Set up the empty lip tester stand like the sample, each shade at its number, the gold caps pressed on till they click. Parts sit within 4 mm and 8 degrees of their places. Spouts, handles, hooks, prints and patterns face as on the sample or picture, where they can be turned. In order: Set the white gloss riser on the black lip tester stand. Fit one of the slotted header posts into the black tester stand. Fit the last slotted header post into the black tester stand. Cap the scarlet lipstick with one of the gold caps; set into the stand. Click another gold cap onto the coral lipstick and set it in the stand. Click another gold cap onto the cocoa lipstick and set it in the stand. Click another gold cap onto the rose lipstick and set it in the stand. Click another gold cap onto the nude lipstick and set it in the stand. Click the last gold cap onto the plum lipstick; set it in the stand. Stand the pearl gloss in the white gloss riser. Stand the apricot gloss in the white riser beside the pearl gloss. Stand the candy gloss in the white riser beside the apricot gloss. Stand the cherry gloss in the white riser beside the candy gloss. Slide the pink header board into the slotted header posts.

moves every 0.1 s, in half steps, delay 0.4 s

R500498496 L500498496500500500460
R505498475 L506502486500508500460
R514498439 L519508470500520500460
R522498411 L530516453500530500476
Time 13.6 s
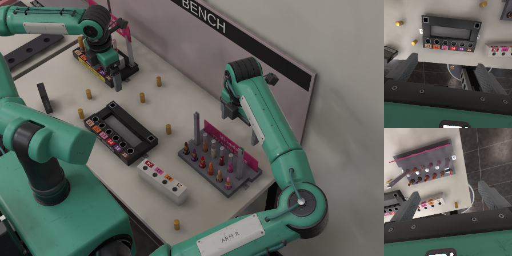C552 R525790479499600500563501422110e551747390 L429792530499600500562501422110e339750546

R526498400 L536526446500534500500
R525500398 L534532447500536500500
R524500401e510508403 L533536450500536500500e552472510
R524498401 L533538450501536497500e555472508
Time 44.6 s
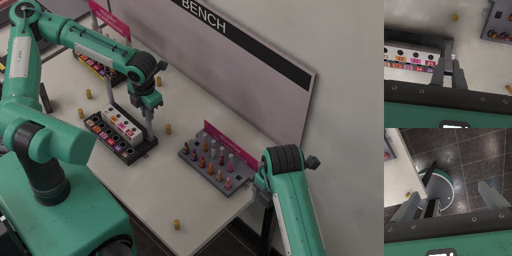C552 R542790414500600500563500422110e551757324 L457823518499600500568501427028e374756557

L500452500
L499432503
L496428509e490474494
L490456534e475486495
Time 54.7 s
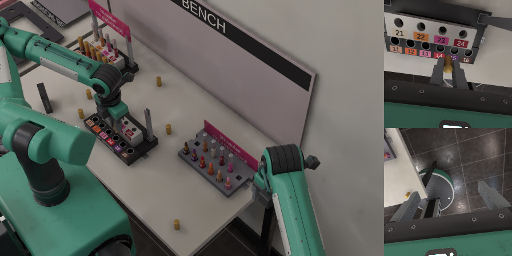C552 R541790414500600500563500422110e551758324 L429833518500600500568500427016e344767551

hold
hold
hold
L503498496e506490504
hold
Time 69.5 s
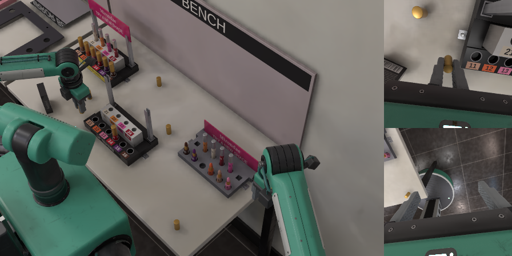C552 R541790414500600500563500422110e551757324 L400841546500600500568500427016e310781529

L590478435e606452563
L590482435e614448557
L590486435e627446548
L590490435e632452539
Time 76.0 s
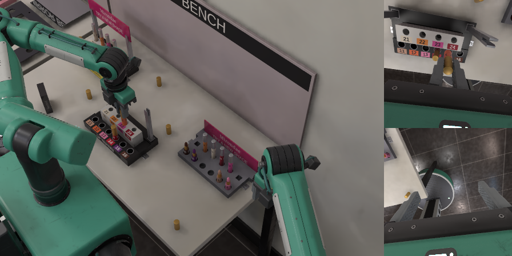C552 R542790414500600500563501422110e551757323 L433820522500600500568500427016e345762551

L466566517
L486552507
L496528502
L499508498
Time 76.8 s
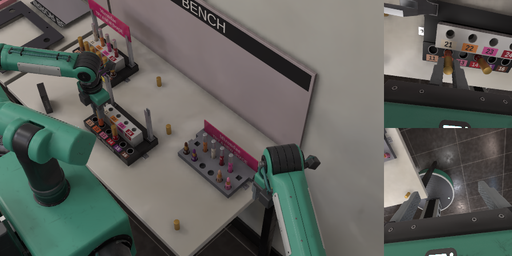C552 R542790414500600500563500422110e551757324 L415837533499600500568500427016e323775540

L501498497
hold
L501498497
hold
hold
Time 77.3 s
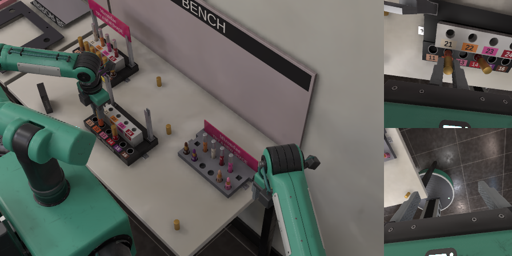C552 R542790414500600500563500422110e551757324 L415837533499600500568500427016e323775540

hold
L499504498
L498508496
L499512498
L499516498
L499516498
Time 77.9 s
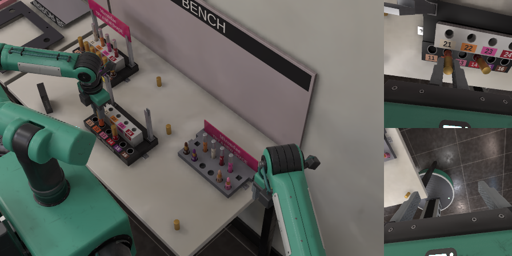C552 R542790414500600500563500422110e551757324 L415837533499600500568500427016e324774541

L499516498
hold
L499502498
hold
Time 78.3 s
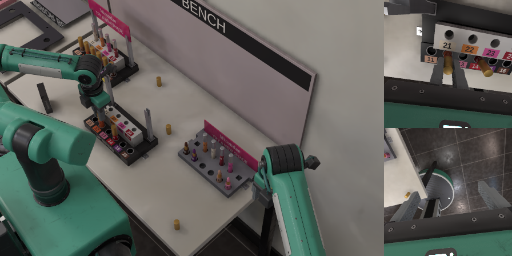C552 R542790414500600500563500422110e551757324 L415840533499600500568500427016e324775541

hold
L499500498500500500511
hold
hold
hold
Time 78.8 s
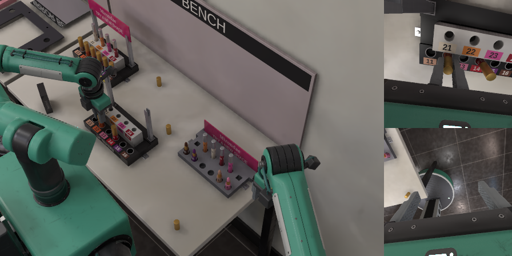C552 R542790414500600500563500422110e551757324 L415842533499600500568500427016e324775541

L499488498
L499468498
L498452501
L497446504
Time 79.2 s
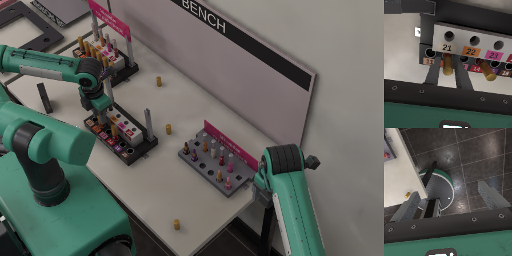C552 R542790414500600500563500422110e551757324 L415842533499600500568500427027e324775541

L487458518
L471480544
L454504565
L444518575e458526461
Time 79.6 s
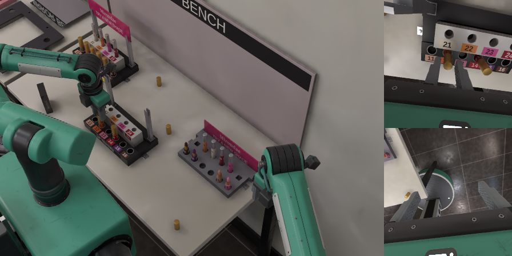C552 R542790414500600500563500422110e551757324 L415835533499600500568500427027e323774540

L441524579
L447526582
L462530584
L480532586
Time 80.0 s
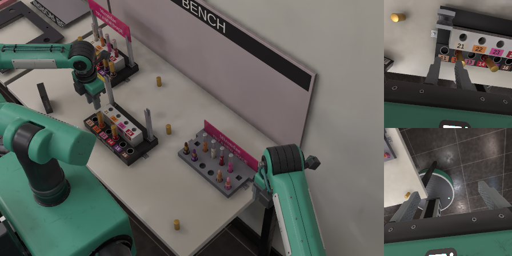C552 R542790414500600500563500422110e551757324 L408832543499600499568500427027e315778534

L496532572
L501532547
L505524522
L502510508
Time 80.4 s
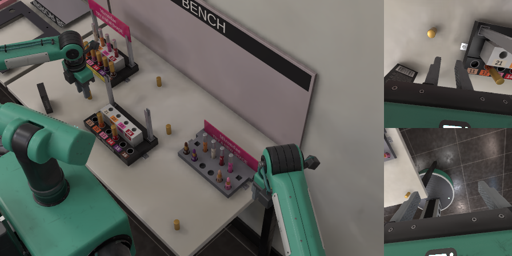C552 R541790414500600500563500422110e551757324 L399839561500600499568499427027e313779531

L500500500
L501498497502500499500
hold
hold
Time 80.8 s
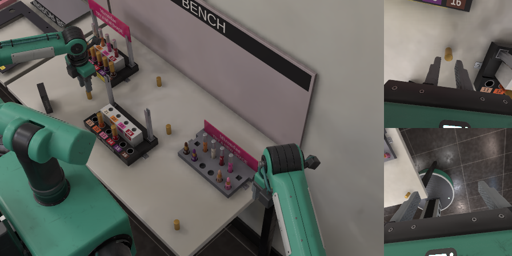C552 R542790414500600500563500422110e551757324 L399845571499600499568500427027e315778534

L501516497
L503534496
L501538497
L499532498
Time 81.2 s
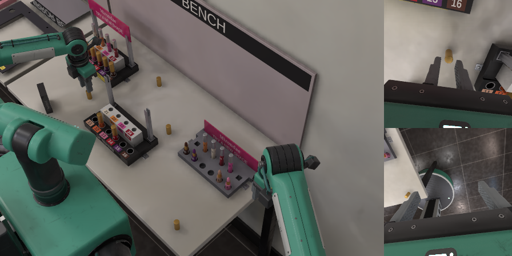C552 R542790414500600500563500422110e551757324 L399845571500600500568500427027e315778534

L499518498
hold
hold
hold
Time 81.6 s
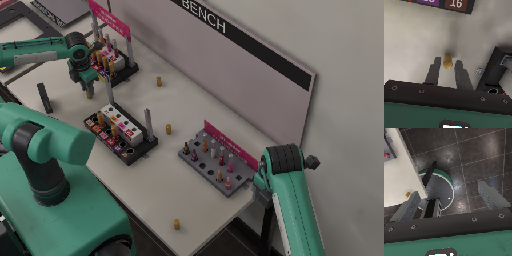C552 R542790414500600500563500422110e551757324 L400851571499600499568500427027e317777535

L499498498500500500473
hold
hold
hold
L502482499
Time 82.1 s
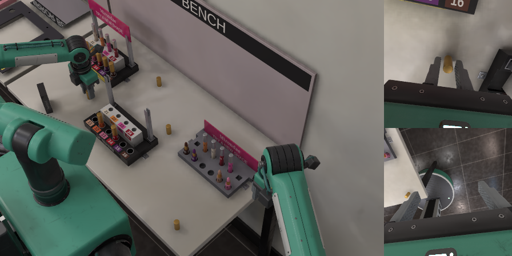C552 R542790414500600500563500422110e551757324 L400854571500600500568500427027e317777535

L504452498
L521426501
L543414505
L568418506
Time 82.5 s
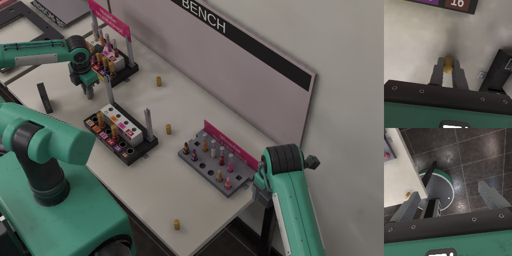C552 R542790414500600500563500422110e551757324 L400853571499600499568500427016e317777535

L589432503
L600446494e583460550
L606458483e587456548
L604468470e588456541
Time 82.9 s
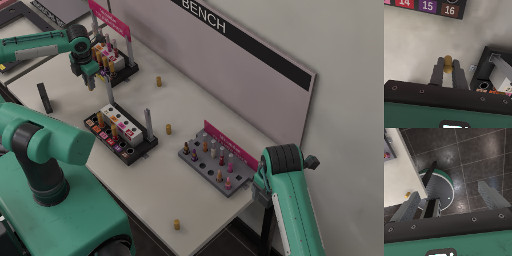C552 R541790414500600500563500422110e551757324 L406838572500600500568500427016e322775539

L599480452
L595486439
L587492427
L579498418
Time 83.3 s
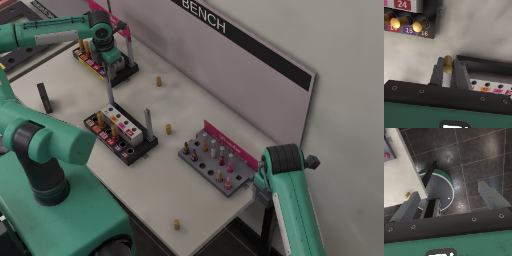C552 R542790414500600500563500422110e551757324 L428828570499600500568500427016e340766550

L571502410e577476515
L567502406e578476512
L562502404e581480509
L558506402e586484506
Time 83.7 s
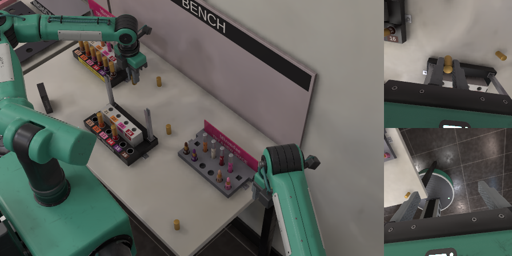C552 R542790414500600500563500422110e551757324 L447826557499600500568501427016e358761555

L558506402e589486503
L562506404e599488497
L564508405e606490492
L565510411e606494487
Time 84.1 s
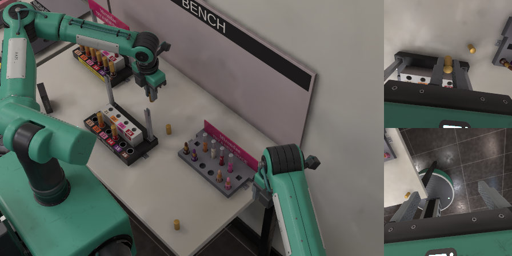C552 R542790414500600500563500422110e551757324 L462827537499600500568501427016e375756557

L565512420e603498482
L554518439e583504483
L536526464e556512487
L515524486e527514495
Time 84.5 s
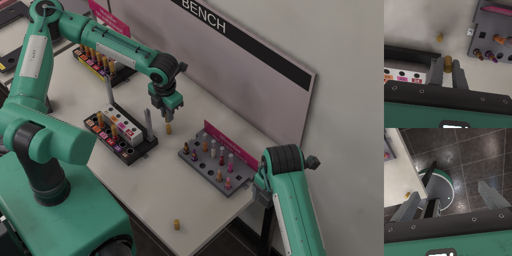C552 R542790414500600500563500422110e551757323 L475829517499600501568501427016e397754555

L503512496e512504496
Le505500497
hold
hold
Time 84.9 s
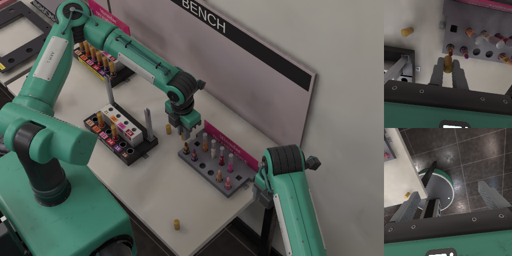C552 R542790414500600500563501422110e551757323 L486833506499600500568501427016e410755552

hold
hold
L496498502
hold
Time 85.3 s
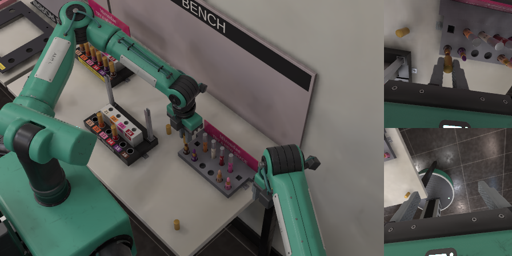C552 R542790414500600500563501422110e551757323 L486834506499600500568501427016e410755552

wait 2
L498516501
L498532501
L497534499
L497526499
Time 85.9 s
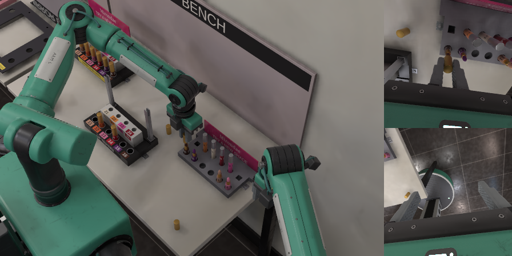C552 R542790414500600500563501422110e551757323 L486834506499600500568501427016e410755552

L497524499
L497524499
L498524501
L496528502
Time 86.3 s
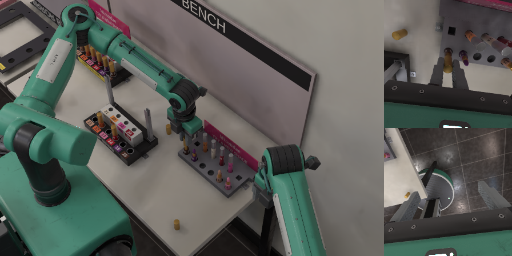C552 R542790414500600500563501422110e551757323 L486840506499600500568501427016e411758553

L496538502
L496548500
L496550500
hold
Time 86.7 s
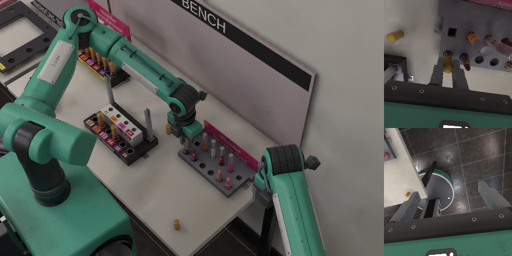C552 R541790414500600500563501422110e551757324 L486843506500600500568501427016e412760553

hold
hold
L494508501e500500500
L494480501e495482498
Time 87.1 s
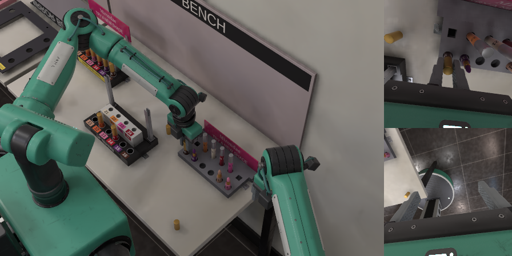C552 R541790414500600500563501422110e551757324 L486845506500600501568501427017e412761553

L489452501
L478430496
L448440490
L419464487
L402482484e428490514
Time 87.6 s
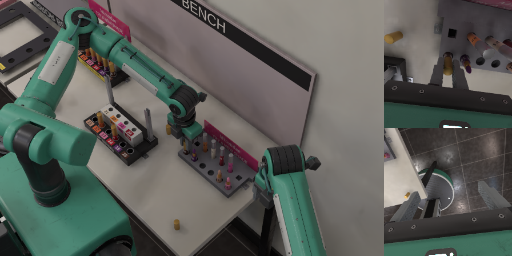C552 R542791414499600500563501422110e551758324 L486843506499600500568501427016e410758553

L396492480e424496514
L394498484e420502509
L394502495
L403506511
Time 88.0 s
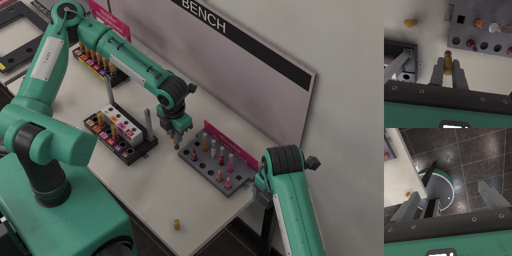C552 R542790414500600500563501422110e551757323 L473832504500600501568501427016e397754555

L415512522
L440522523
L468526516
L488518508
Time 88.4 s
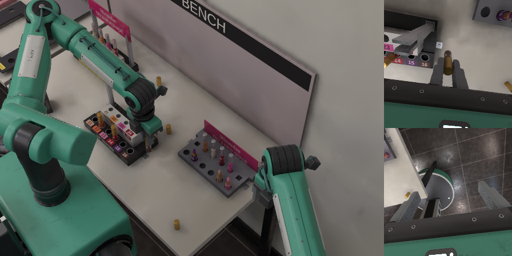C552 R542790414500600500563501422110e551757323 L451832502500600500568500427016e377756557

hold
hold
hold
hold
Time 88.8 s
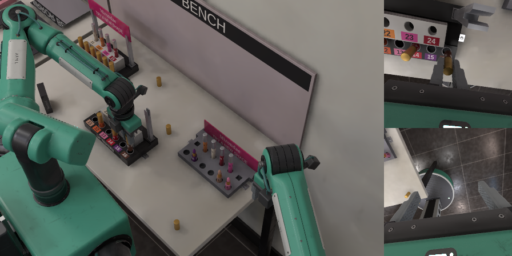C552 R542790414500600500563500422110e551757324 L441837506500600500568500427016e366761557

hold
L499498498
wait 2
L499504498
L499508498
L499514498
L499516498
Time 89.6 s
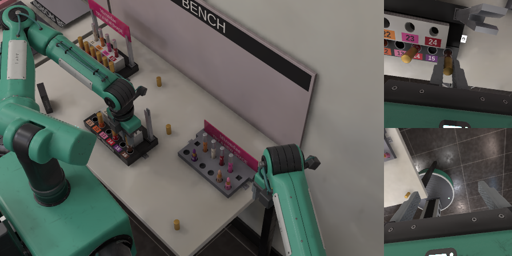C552 R542790414500600500563500422110e551757324 L441837506499600500568501427016e366761557

L497518499
L497516499
L499510498
L499502498
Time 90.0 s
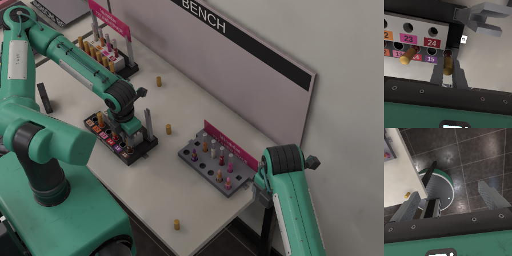C552 R542790414500600500563500422110e551757324 L441839506499600500568501427016e367762557

hold
hold
L497500499500500500512
hold
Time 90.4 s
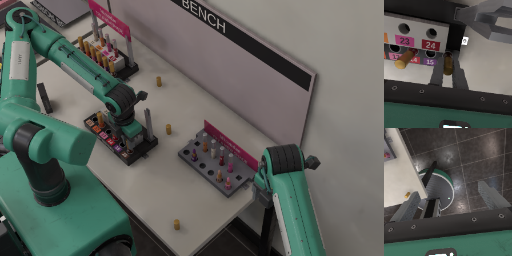C552 R542790414500600500563500422110e551757324 L441842506499600500568501427016e368763557

hold
hold
L499486498e502488499
L499464498e496480497
L502450495e496476497
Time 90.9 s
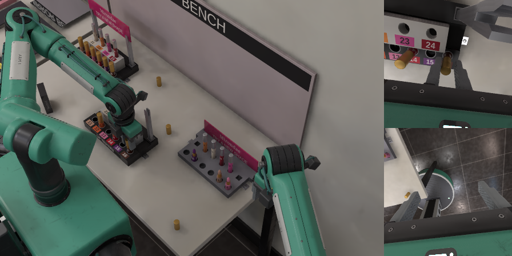C552 R542790414500600500563500422110e551757324 L441842506499600500568501427028e368763557

L504446489e501474497
L516458470
L534480438
L549500415
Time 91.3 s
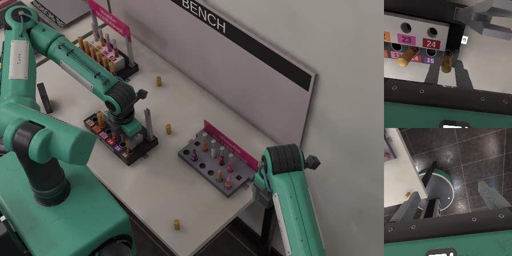C552 R542790414500600500563500422110e551757324 L441839506499600500568501427028e367761557

L555510405e648480491
L556512402e649484481
L553514400e649492468
L553516400e645504459
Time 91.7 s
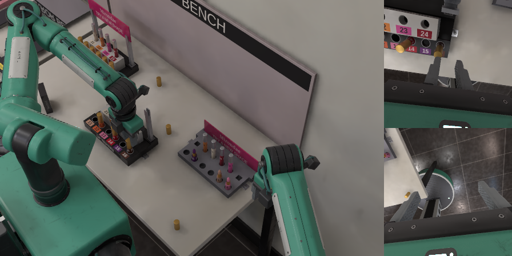C552 R541790414500600500563500422110e551757324 L446831497499600501568501427028e383754557

L554518402e636508450
L554520403e626510443
L554520403e618514436
L552520407e605520434
